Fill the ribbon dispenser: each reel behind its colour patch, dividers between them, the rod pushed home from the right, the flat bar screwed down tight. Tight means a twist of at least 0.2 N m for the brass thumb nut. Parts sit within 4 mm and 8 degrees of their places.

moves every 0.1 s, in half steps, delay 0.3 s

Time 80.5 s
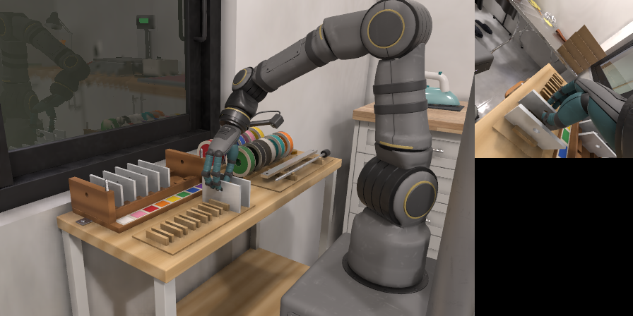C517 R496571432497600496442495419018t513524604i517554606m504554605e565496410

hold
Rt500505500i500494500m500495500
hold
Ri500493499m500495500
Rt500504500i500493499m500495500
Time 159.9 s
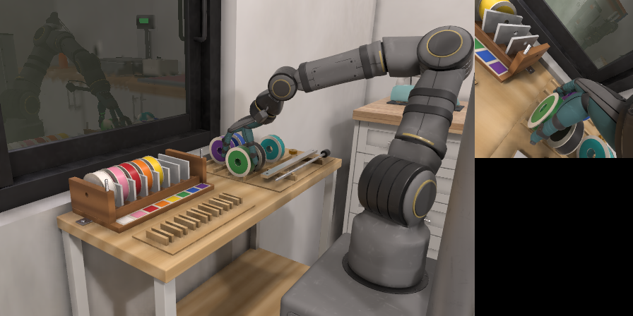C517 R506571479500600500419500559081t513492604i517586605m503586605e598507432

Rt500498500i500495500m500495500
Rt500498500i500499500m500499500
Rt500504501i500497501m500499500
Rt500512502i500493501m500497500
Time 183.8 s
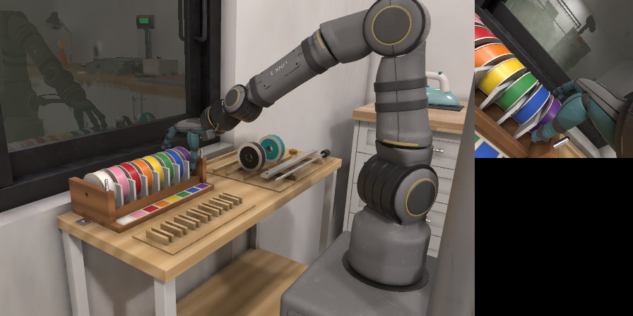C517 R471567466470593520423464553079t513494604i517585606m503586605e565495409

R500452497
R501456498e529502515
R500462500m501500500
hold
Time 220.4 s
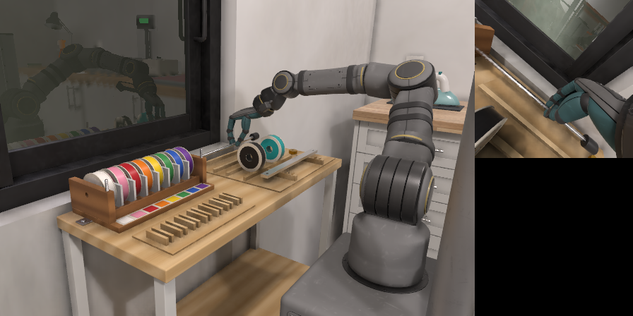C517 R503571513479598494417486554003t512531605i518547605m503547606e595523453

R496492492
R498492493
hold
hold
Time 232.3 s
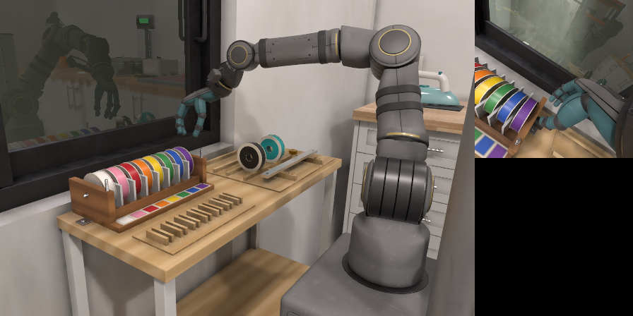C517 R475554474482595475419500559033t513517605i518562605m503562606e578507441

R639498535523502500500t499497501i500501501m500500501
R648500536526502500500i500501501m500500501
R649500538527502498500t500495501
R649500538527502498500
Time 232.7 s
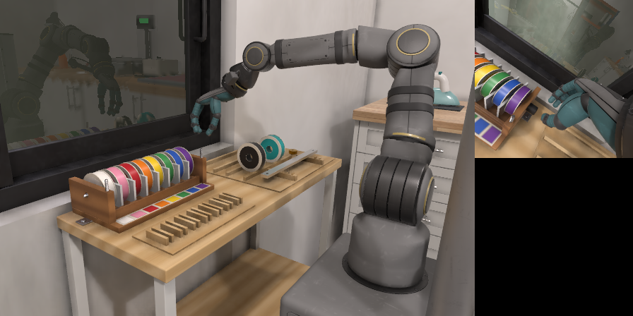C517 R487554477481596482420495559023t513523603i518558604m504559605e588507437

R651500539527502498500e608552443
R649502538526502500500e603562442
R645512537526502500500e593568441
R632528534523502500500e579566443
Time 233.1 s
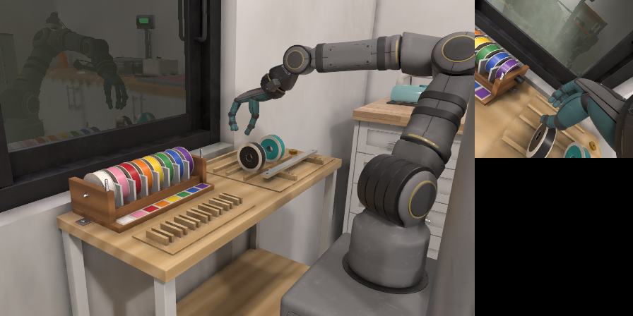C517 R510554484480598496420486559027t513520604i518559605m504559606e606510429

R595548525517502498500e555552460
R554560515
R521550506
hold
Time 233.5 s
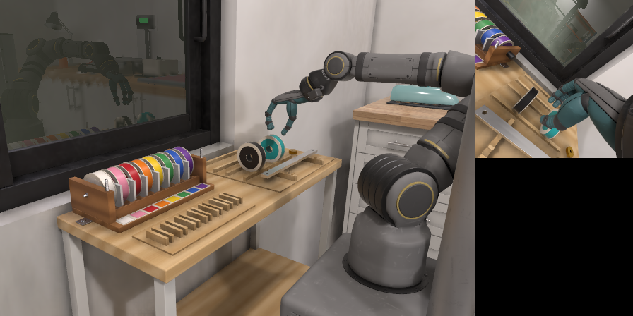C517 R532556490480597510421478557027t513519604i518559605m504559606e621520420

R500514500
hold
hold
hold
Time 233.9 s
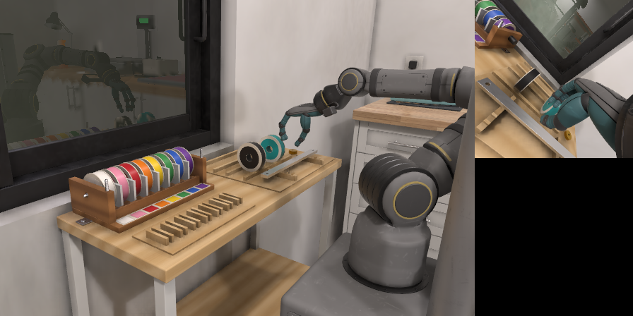C517 R539563492480597514421476557027t513519604i518559605m504559606e625524417

hold
hold
hold
R497500503
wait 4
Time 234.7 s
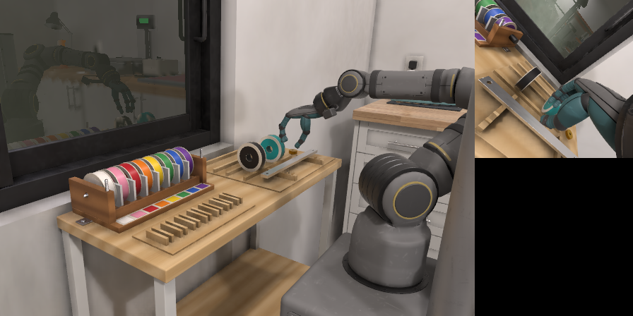C517 R539564492480597514421476557027t513519604i518559605m504559606e625524417

R497526500
R496556499
R496582499
R498588499
R507568503498500499500
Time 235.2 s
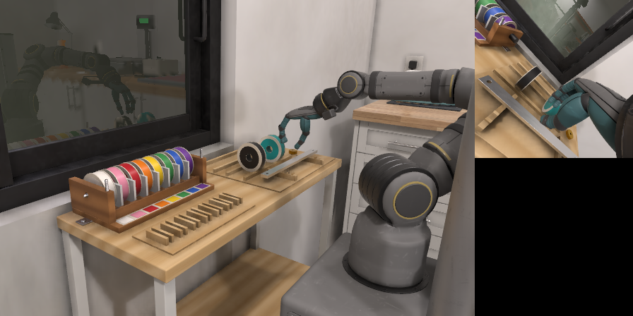C517 R539566492480597514421476557027t513519604i518559605m504559606e625524417

R519540508498502496500
R523518513495502493500
R522504515493500489500
R514500511490500487500
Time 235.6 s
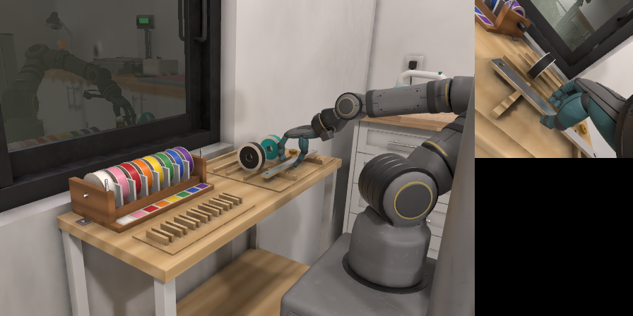C517 R539578492481597513421476557027t513519604i518559605m504559606e625524419

R508496506490500484500e489492517
R503496503488500483500e485486516
R502496501488500483500
hold
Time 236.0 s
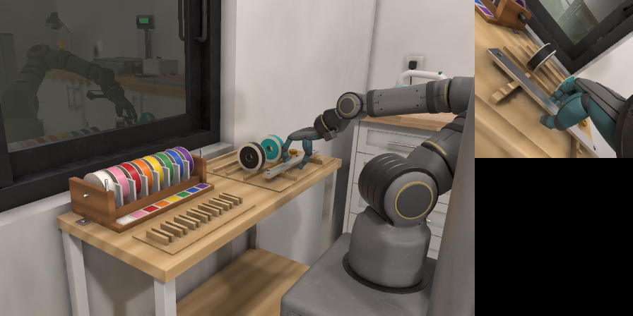C517 R543579494486598510420483558027t513519604i518559605m504559606e625524420

hold
R500498500
hold
hold
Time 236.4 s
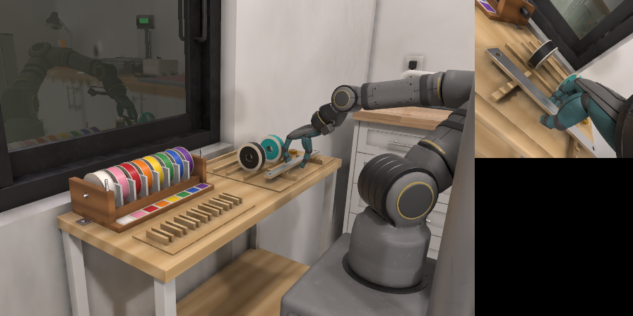C517 R544579494494600505419492558027t513519604i518559605m504559606e622522422

hold
R500500503t500503500i500497500m500496500
R501500506t500505500i500494500m500494500
Rt500505500m500494500
Rt500504500i500494500m500494499
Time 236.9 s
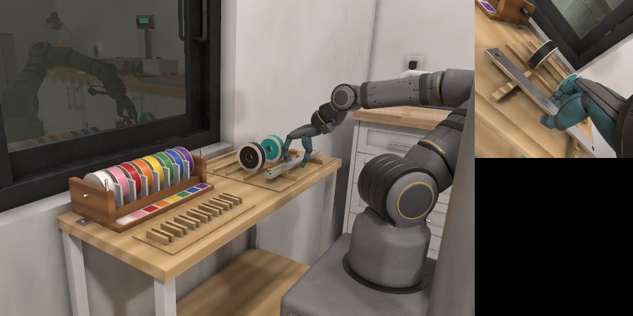C517 R544579494494600504419493559027t513519604i518559605m504559606e622522422

Rt500499500i500494500m500494499
Rt500504499i500497499m500498499
R500500500t501514496i499492497m500496498
R500496500t502524492i499488495m500495497
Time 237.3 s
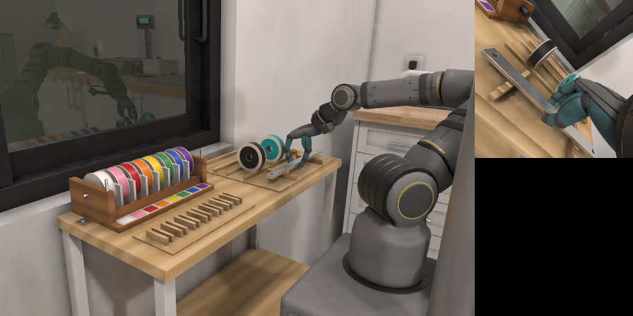C517 R544579494494600504419493559018t513523605i518553606m504553606e622522423

R500478500t503525491i499486494m500493497
R499456502i500485494m500492497
R499428502m500491497
R497408500i499485494
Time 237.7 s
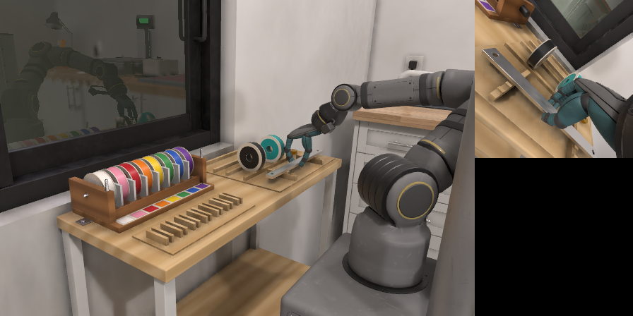C517 R544578494494600504419493558015t513525604i517552605m504552605e622522423

R489396494
R478398485
R454424468e483478496
R431452452
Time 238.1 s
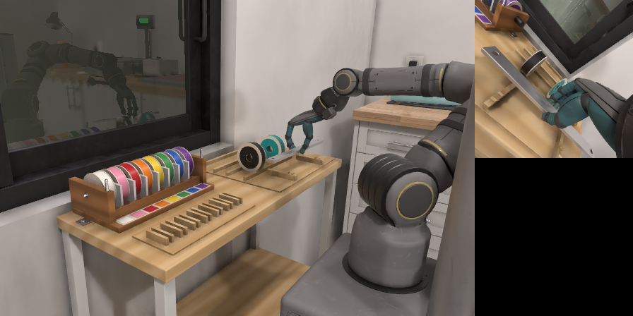C517 R544568494494600504419493559015t513525604i518552605m503552606e622521421

R415478440
R407492433
R406498432
R404500431t501524491
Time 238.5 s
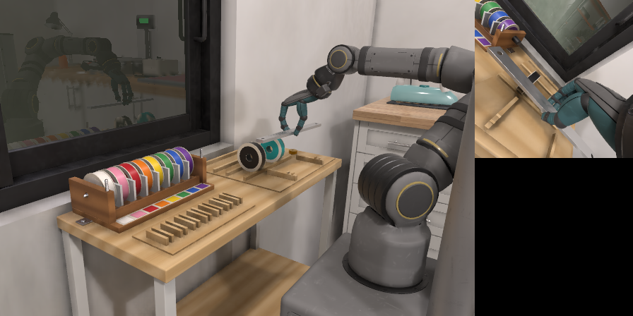C517 R537556489495600504419493559014t513525604i517552605m503551606e619518420

R404500431
R404500431e450464496
R404500431e447466496
R404500431e444466496
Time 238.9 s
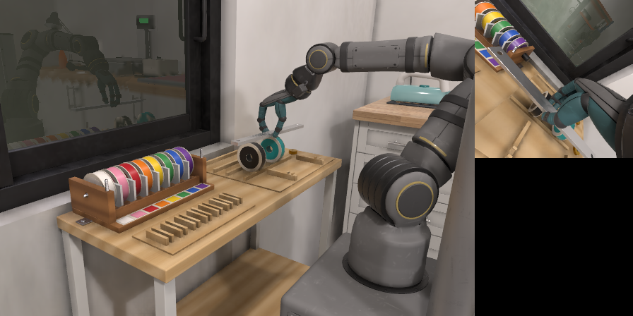C517 R523555479495600504419493559014t513525604i517552605m503551606e613511418

R404500431
R406500432
R404500431
R404500431
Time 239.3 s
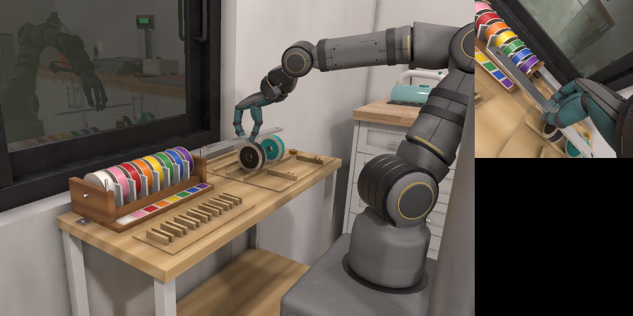C517 R508555468495600504419493559014t513525604i517552605m503551606e604505417

R404500431500500503500
R404500431
R406500432
R406500432
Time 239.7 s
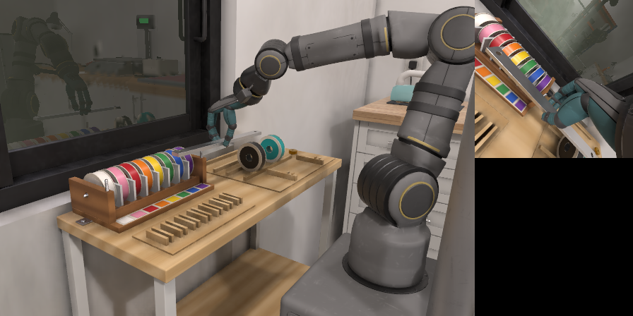C517 R491555455495600504419493559014t513525604i517552605m503552606e590499414

R407500433
R410500436
R424504444
R440506457t500524490
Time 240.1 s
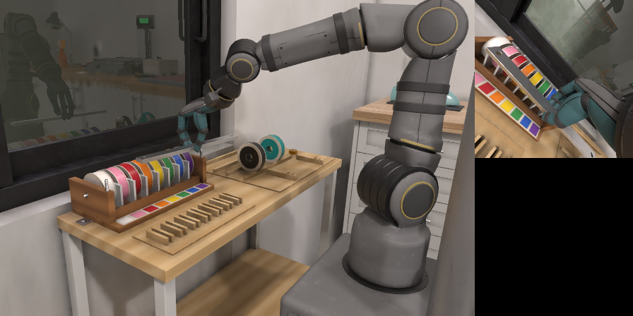C517 R478555446494600505419492559014t513525604i517552605m503552606e580496412

R463506473
hold
hold
hold
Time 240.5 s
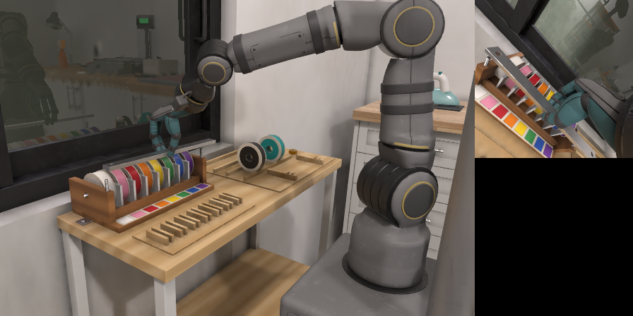C517 R467556437494600505419492559014t512525604i517552605m503552606e569496408

hold
Rt503523491
hold
hold
hold
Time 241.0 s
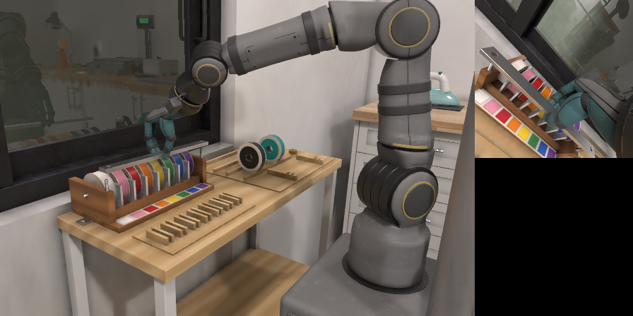C517 R465557436494600505419492559014t511525604i517552605m503552606e567496407

hold
R502498501
hold
hold
R500498503
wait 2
R499502502
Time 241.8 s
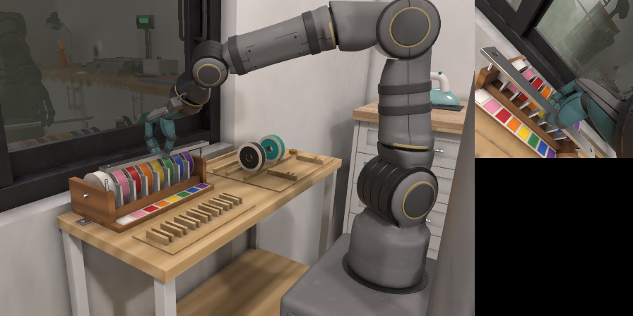C517 R465556436494600505419492559014t511525604i517552605m503552606e567496407

R500506500503502500500
R498510499506502499500
R497512497507504498500
R497514497507504498500
R497512497
R498510499
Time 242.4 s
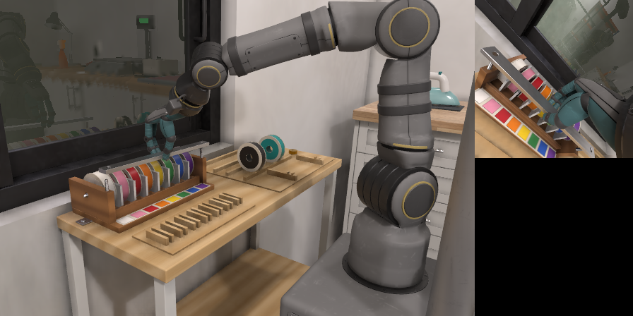C517 R465558436494600506420491559014t511525604i517552605m503552606e566496407

R499506502
R497504503
R496502505t504523491m501490495
R495502506
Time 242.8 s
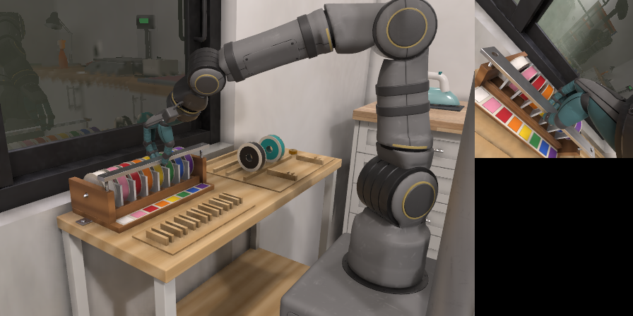C517 R465559435495599509421491560014t511525604i517552605m503552606e565496406

R495500506
R495500506
R497500503
R502502501
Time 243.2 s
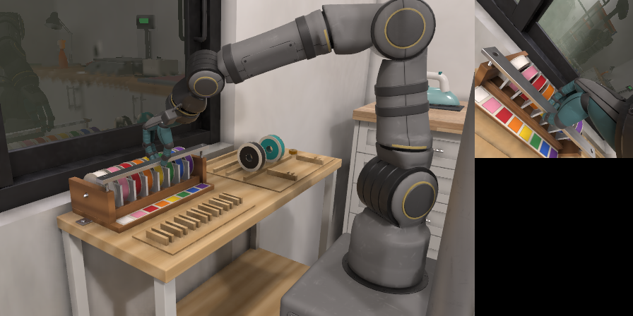C517 R464560436495599509421491560014t512525604i517552605m503552606e564496406

R504502498
R507502498
R503500500
R502502501
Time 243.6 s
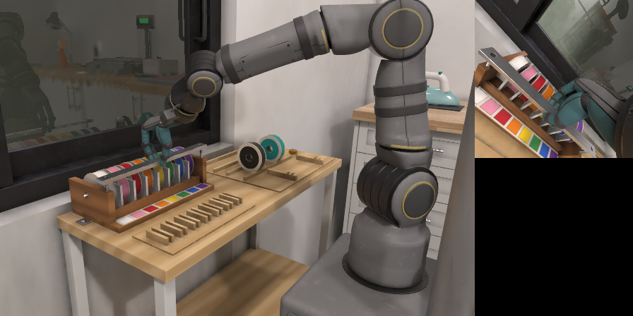C517 R464560436495599509421491560014t512525604i517551605m503552606e564496406

R499504502
hold
R499504502
hold
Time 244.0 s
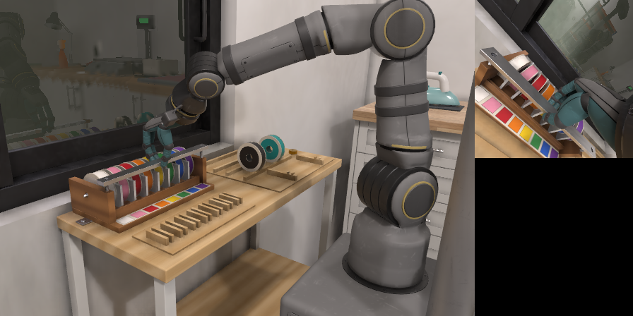C517 R464561436495599509421490560014t512525604i517551605m503552605e564496406

hold
hold
hold
R500502503499500502500
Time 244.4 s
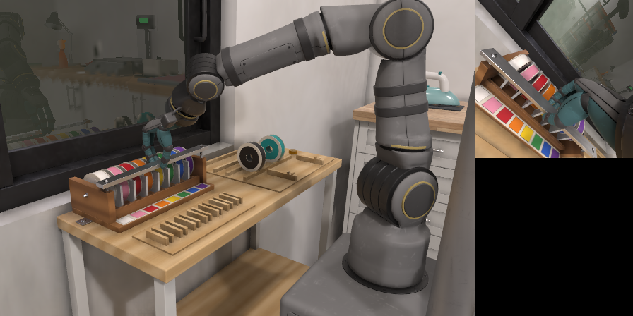C517 R464561436495599509421491560014t512525604i517551605m503552605e564496406

R500506503496500502500
R500512503
R500514503
R500514503
R500512503
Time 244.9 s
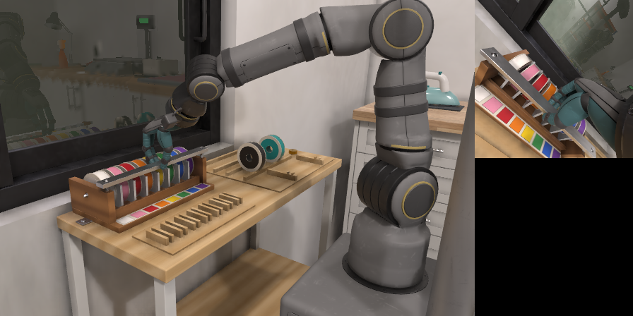C517 R464562436494600508421491560014t512525604i517551605m503552605e564496406

R499510502
hold
hold
hold
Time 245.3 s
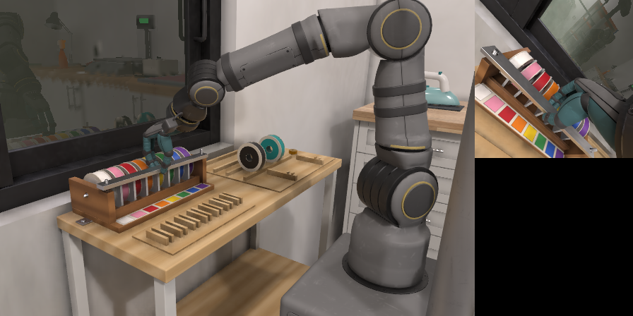C517 R464564436494600507421491560014t512525604i517551605m503552605e563496406

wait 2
R502500501t502513496i500492497m500495498
R502502501t500501500i500499500m500499500
R503502500t500499500i500501500m500501500
R503500500t500499500i500502500m500502500
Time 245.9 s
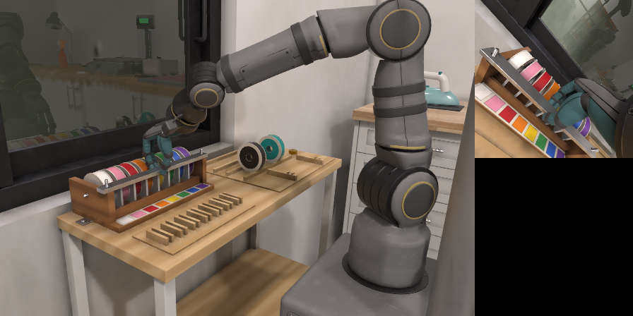C517 R464565436494600507421491560015t512525604i517551605m503552605e563496405

R503482500t500499500i500502500m500503500
R503460500t500498500i500503500m500503500
R502442501t500497500i500503500m500504500
R502438501t500498500i500503500
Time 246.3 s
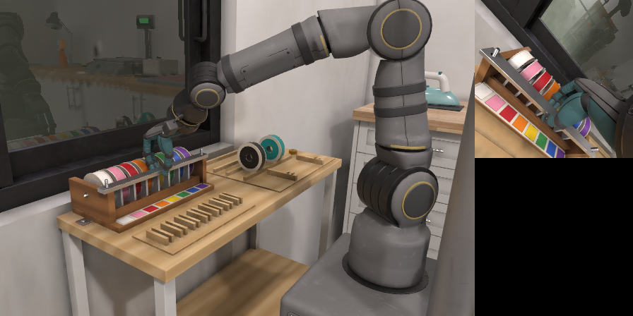C517 R464565436494600507421491560019t512522604i517554605m503554605e563496406

R502454501t501499500
Rt501500500
Ri501501500
hold
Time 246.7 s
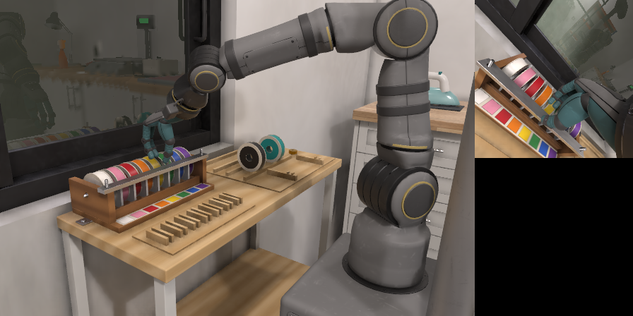C517 R465557436494600507421491560025t512520604i517557605m503558605e565496406

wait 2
Ri499502500m500499499
Rt500493502i499509502m500493495
Rt500482501i497520501m501482481
Rt500474499i496526498m502481468
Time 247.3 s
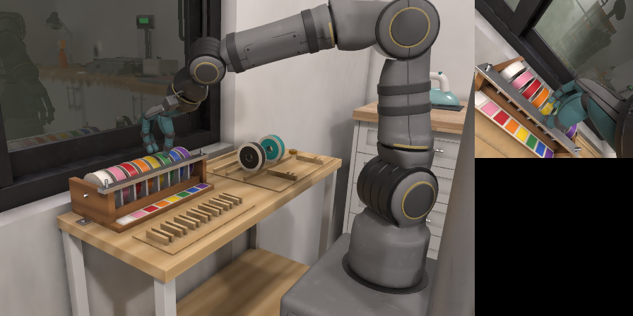C517 R465555435494600507421491560026t512520604i518558605m503558605e566496406

Rt500477497i496521496m502488468
Rt501485497i498512497m501497480
Rm500498491
Rm500499495
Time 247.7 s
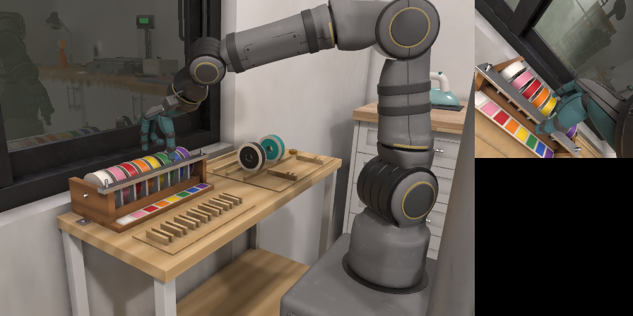C517 R465555435494600507421491560048t512500605i514581606m505538579e566496406

Rt500499500
Rt500501501i500498501m500500497
R510496513t500512502i500488502m500500499
R526490531t500517501i500483501
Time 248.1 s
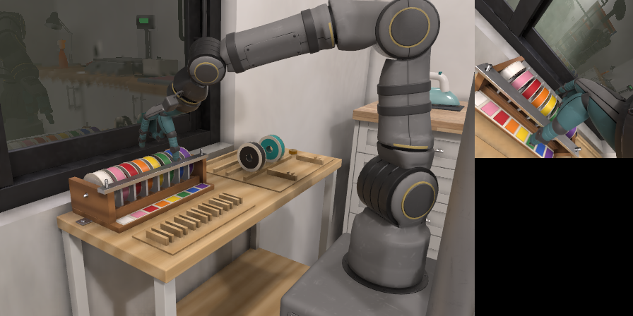C517 R465555435494600507421491560061t513490603i513589604m505536564e566496406

R551488558t500511501
R572490583498500499500t500507500i499490500e560500528
R588494601497500497500
R594498609t500502498i500494500
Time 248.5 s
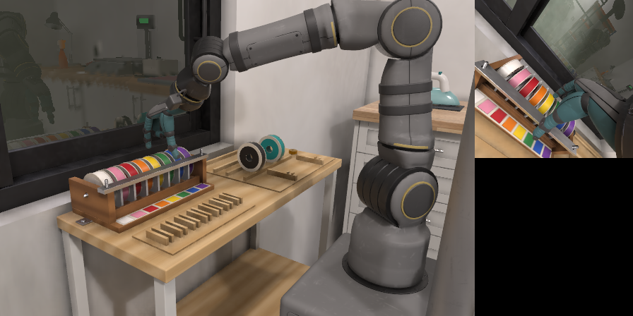C517 R468554439494600507421491560040t512503606i513573605m505536563e569496408

R599500613497498497500t500506499i500495500
R601500614497498497500t500509500i500496500
R601500614t500502500i500495500e559514529
R601500614497500497500t500510499i501487498m500500498e553516533
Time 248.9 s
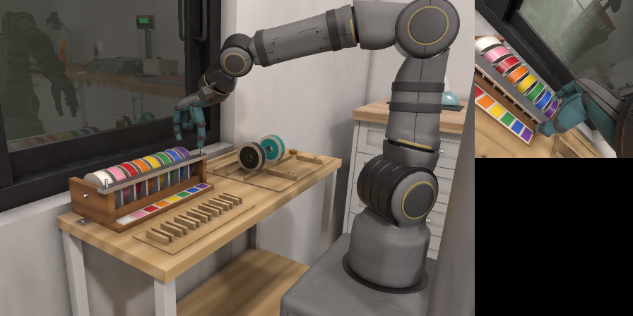C517 R480553453495600506421492560033t513506605i513567605m505536563e577496411

R599502613497500497500t500503500i501500500m500501500e549518534
R599502613t500507499i500497499m500500499e544520535
R599502613498500496500t500499500i500506501m500500501e540522537
R599502613
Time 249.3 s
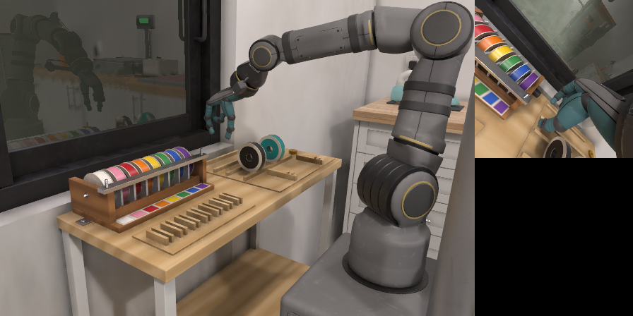C517 R497553473496600504420494560019t513516604i513558605m505537561e588499417

R599500616498500496500
R599500616
R599502616497500497500
R599502613497498497500
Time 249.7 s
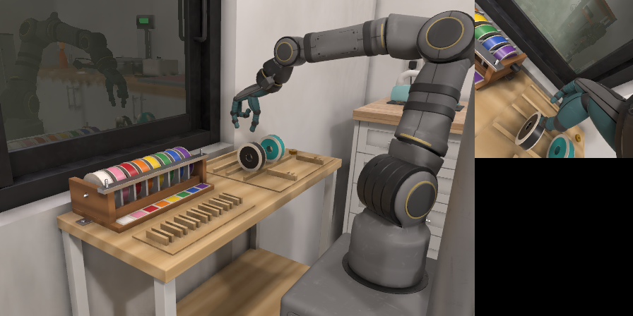C517 R511553488497600503420496560022t513516604i513563605m505536562e593501422

R599502613
R599502613498498496500
R599504613498500496500
R596512613
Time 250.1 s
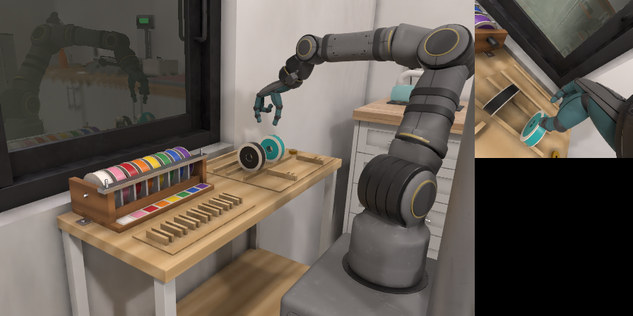C517 R526553506498600501419497559022t513515604i513563606m505536562e598506430

R581540594498500496500
R556580565
R529602534
R512602514
